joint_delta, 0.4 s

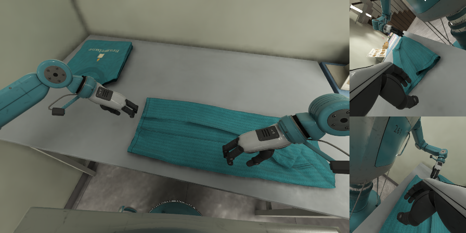R joints 48 71 -52 136 99 -62 -29, 294 -173 86, -19 7 -98, 9 99 6, 38, tips 15 20 124, 21 73 125, 4 74 125. L joints 49 57 -44 111 93 -67 -60, 454 202 64, 20 -6 -98, 8 100 -5, 38, tips 15 -20 124, 21 -73 125, 4 -73 126. Torso joints 251. Base. Head 3 56. Camera 162 4 493, 56 3 -83, 5 -100 0

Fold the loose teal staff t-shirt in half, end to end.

R550382472491394456625500t500500500i500500500m500500500 L544433477438486460507499t500500500i500500500m500500500 E501500
